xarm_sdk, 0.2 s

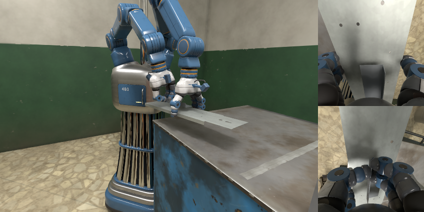R 422 282 102, -16 20 -97, -81 53 24, 0, tips 0 -10 107, 15 8 110, -15 8 111. L 466 377 81, 1 0 -100, 83 -56 1, 103, tips 0 63 116, 15 -63 117, -15 -63 117. Camera 1088 472 257, -92 -30 -26, -32 95 1
right.set_servo_cartesian([421.5, 282.5, 102.3, 166.0, 4.6, -124.4])
right.set_gripper_position(0)
right.move_thumb(0.0, -10.4, 106.6)
right.move_index(15.2, 8.3, 110.0)
right.move_middle(-15.3, 7.8, 111.0)
left.set_servo_cartesian([465.9, 377.0, 80.6, 179.6, -0.1, 55.9])
left.set_gripper_position(763)
left.move_thumb(0.0, 62.7, 116.1)
left.move_index(15.3, -62.9, 117.1)
left.move_middle(-15.2, -62.7, 117.2)

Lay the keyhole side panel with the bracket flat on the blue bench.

right.set_servo_cartesian([426.7, 290.6, 100.6, 166.0, 4.8, -124.5])
right.move_thumb(0.0, -1.5, 98.7)
right.move_index(16.1, 1.3, 105.6)
right.move_middle(-15.3, -1.7, 103.9)
left.set_servo_cartesian([460.4, 374.1, 81.7, 179.8, 0.3, 56.8])
left.set_gripper_position(655)
left.move_thumb(0.0, 41.7, 118.1)
left.move_index(15.3, -45.0, 119.1)
left.move_middle(-15.2, -44.8, 119.2)
